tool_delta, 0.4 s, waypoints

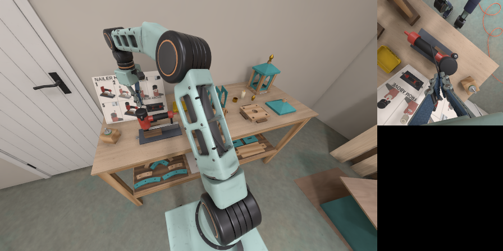R -256 392 539, 0 100 0, -35 0 -94, 3. Base. Camera 616, 0 72 69, 100 0 0

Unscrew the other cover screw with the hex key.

R499498501499500392497 B500500500
